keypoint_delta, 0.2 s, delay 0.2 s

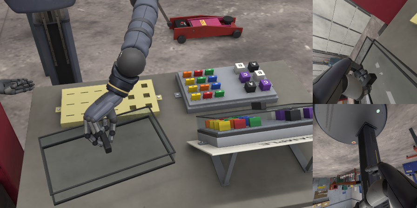R -601 983 1118, 95 -20 24, 2 79 61, 96, tips 15 -12 123, 21 106 124, 4 106 125, -13 107 122, -28 104 102. L -137 668 537, 14 90 -42, 94 2 34, 12, tips 16 -31 124, 23 -59 125, 7 -58 125, -9 -40 60, -21 -40 54. Base. Camera 1666, 0 70 71, 100 0 0

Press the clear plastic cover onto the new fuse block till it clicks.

R500500501 L527473588487500495510500503t500485495i499508497m499508496r500500498l500499498 B500500500
